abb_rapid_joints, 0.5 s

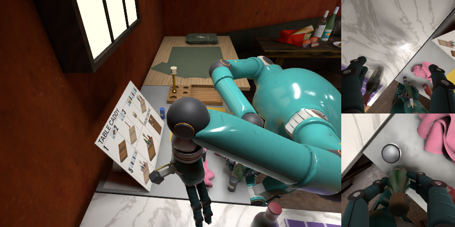R joints 144 0 -84 78 110 -79 150, 284 248 58, -2 0 -100, 72 -69 -1, 36, tips 0 -27 145, 12 26 147, -12 27 147. L joints 151 94 -99 75 -72 111 -50, 498 468 267, 0 -1 -100, 47 -88 1, 126, tips 0 75 145, 12 -74 147, -12 -74 147. Torso joints 348. Base. Camera 510 730 711, 5 -79 -61, -100 -3 -4
T_ROB_R: MoveAbsJ [143.6,-0.1,-83.7,78.1,110.4,-78.6,149.8], vmax, fine, tool0;
T_ROB_R: g_MoveTo 36.1;
T_ROB_R: Set_thumb [0.0,-27.0,145.2];
T_ROB_R: Set_index [11.5,25.5,146.8];
T_ROB_R: Set_middle [-11.5,26.9,146.7];
T_ROB_L: MoveAbsJ [150.8,94.0,-98.6,74.6,-72.3,111.5,-49.6], vmax, fine, tool0;
T_ROB_L: g_MoveTo 126.1;
T_ROB_L: Set_thumb [0.0,75.1,145.4];
T_ROB_L: Set_index [11.5,-74.1,146.5];
T_ROB_L: Set_middle [-11.5,-74.1,146.5];
Set_torso [347.9];
Set_base [0.0,0.0,0.0];

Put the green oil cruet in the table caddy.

T_ROB_R: MoveAbsJ [143.5,5.3,-82.2,80.5,111.1,-81.1,147.5], vmax, fine, tool0;
T_ROB_R: g_MoveTo 21.4;
T_ROB_R: Set_thumb [0.0,-12.5,141.3];
T_ROB_R: Set_index [11.5,15.5,143.7];
T_ROB_R: Set_middle [-11.5,15.9,143.7];
T_ROB_L: MoveAbsJ [150.7,93.9,-98.7,74.5,-72.3,111.5,-49.6], vmax, fine, tool0;
Set_base [0.1,0.0,0.0];
